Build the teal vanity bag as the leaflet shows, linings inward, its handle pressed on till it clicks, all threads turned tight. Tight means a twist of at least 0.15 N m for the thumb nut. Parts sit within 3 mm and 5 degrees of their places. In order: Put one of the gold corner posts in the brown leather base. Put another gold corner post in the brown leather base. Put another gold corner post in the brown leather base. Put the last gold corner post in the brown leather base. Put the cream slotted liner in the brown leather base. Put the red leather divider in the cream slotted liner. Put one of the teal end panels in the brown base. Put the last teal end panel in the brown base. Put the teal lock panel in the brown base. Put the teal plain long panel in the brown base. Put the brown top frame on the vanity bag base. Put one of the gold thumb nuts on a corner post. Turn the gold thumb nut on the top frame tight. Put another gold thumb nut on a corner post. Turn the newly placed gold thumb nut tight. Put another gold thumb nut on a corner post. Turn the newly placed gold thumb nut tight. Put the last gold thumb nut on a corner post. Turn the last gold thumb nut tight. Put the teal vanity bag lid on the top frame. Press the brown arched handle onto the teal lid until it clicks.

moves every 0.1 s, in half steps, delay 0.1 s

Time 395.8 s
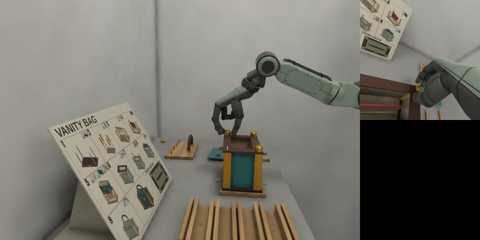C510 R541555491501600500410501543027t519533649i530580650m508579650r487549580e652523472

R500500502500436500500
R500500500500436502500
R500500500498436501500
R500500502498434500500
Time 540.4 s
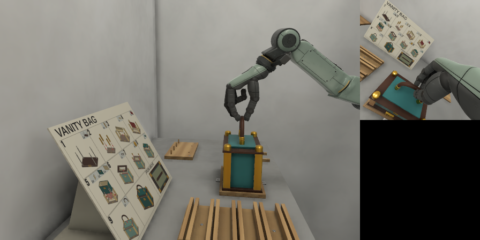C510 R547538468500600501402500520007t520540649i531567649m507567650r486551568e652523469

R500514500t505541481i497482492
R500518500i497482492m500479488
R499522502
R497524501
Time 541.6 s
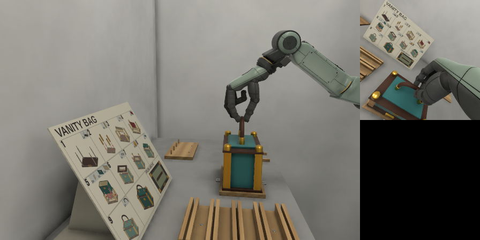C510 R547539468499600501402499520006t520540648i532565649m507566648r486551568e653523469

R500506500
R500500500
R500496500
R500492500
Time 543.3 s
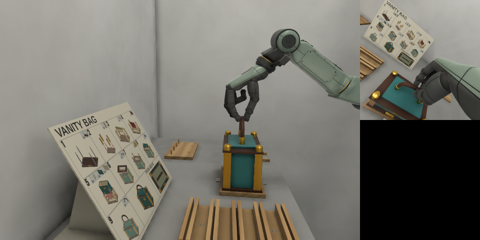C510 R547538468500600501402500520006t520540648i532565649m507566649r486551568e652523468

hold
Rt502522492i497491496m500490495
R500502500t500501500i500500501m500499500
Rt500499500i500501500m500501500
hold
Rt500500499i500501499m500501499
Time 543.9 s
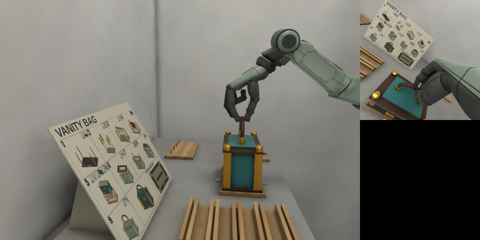C510 R547538468500600501402500520010t519537649i532567649m507567649r486551568e652523468

Rm500501500
Rt500496500i500505500m500505500r500500501
Rt500493500i501511500m500511500r500498505
Rt500491500i499514500m501513500r500499506
Rt500496500i499510501m501509501r500499506
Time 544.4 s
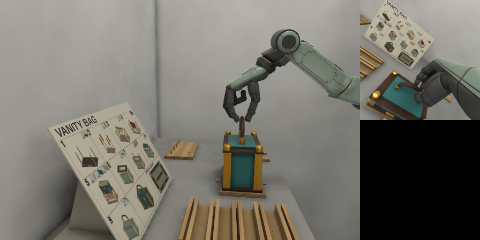C510 R547539468501600501402500520023t519532648i533574649m507575649r486550571e652523469

Rr500499506
Ri499501501r500499506
R500494500t500501500r500499504
R500484500
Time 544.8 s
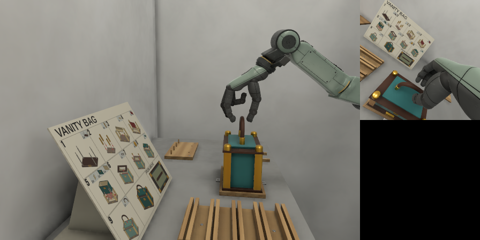C510 R547538468501600501402500520033t519530648i531582650m508582650r486549578e652523469

R500468500
R504452500
R521444497
R552444489
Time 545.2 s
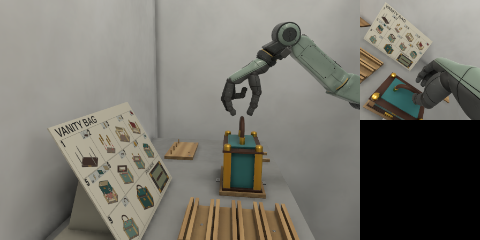C510 R548532468500600501402500520032t519530648i531582650m508582650r486549579e649522468

R571448485
R574450484r500500501
R561462489
R539476492
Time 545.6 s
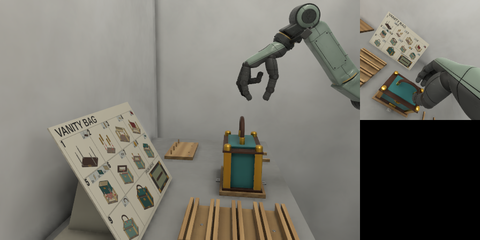C510 R561520465499600501402499520032t519530648i531582650m508582650r487548579e652523468

R520488496
R507496499
hold
hold
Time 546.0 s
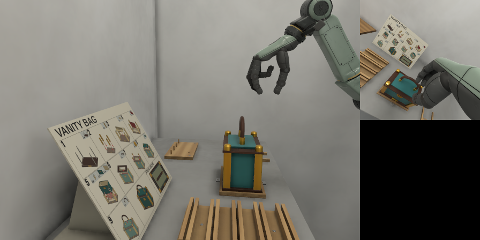C510 R567516464500600501402500520032t519530648i531582650m508582650r486549580e653524467

hold
hold
hold
hold
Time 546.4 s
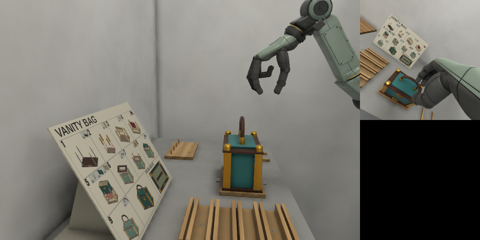C510 R567516464500600501402500520032t519530648i531582650m508582650r486549580e653523467

hold
hold
hold
hold
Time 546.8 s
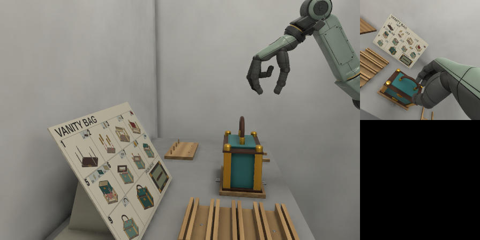C510 R567516464500600501402500520032t519530648i531582650m508582650r486549580e653523467

done
